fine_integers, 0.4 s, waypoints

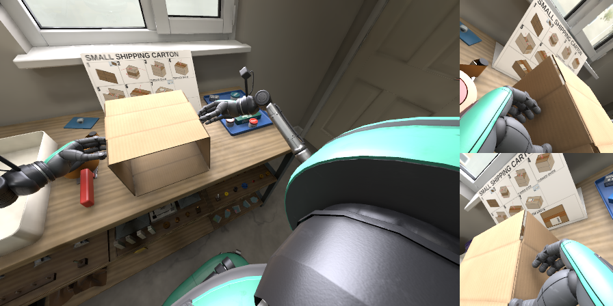R 524 -284 160, 12 93 -34, 92 -23 -30, 57, tips 30 6 124, 21 78 125, 4 78 125, -12 79 122, -27 81 109. L 593 11 120, -25 -95 -17, -96 22 15, 48, tips 15 -15 125, 21 -79 126, 4 -78 125, -13 -79 122, -28 -81 109. Base. Head -39 42. Camera 123 -52 498, 47 -47 -75, -62 -78 9
52414,-28399,16033,-17184,-10696,-9040,5717,3014,586,12396,2068,7807,12529,399,7799,12491,-1241,7900,12173,-2737,8082,10898,59298,1069,11977,12215,-13447,8425,4822,1485,-1546,12465,2110,-7948,12574,431,-7790,12511,-1262,-7884,12160,-2771,-8120,10942,0,0,0,-6809,7386

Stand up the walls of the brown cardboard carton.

52572,-28245,14905,-17175,-10718,-9220,4320,759,2257,12284,2068,7842,12532,401,7808,12491,-1240,7918,12176,-2732,8100,10896,59387,1001,11968,12140,-13281,8425,4771,1454,-1578,12465,2110,-7848,12474,433,-7808,12516,-1256,-7880,12121,-2766,-8138,10940,9,-12,2,-6809,7387
